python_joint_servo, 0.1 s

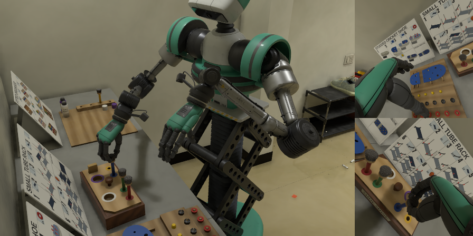R joints 35 30 -46 109 17 -80 42, 506 -90 139, 3 -3 -100, 99 12 3, 15, tips 14 32 124, 23 63 125, 6 61 125, -10 43 56, -22 42 51. L joints 37 49 -18 128 45 -100 39, 456 229 314, 0 0 -100, -100 0 0, 96, tips 15 12 123, 21 -106 124, 4 -106 125, -12 -107 122, -28 -104 102. Torso joints 308. Base. Camera 995 864 844, -57 -68 -46, -76 65 -1
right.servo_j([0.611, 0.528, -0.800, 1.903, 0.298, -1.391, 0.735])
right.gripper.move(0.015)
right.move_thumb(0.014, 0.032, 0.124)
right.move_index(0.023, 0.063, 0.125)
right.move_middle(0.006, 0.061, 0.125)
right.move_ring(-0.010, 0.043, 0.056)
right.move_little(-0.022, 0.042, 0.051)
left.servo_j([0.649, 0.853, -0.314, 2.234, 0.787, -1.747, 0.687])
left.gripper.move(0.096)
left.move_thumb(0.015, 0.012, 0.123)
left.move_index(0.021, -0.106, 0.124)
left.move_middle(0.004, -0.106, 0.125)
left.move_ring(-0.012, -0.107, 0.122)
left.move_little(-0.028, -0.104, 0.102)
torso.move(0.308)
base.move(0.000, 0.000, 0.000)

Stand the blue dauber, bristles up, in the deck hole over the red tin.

right.servo_j([0.605, 0.527, -0.804, 1.893, 0.291, -1.378, 0.737])
right.gripper.move(0.001)
right.move_thumb(0.013, 0.032, 0.124)
right.move_index(0.023, 0.062, 0.125)
right.move_middle(0.006, 0.060, 0.125)
right.move_little(-0.021, 0.042, 0.051)
left.servo_j([0.650, 0.853, -0.315, 2.233, 0.786, -1.747, 0.687])
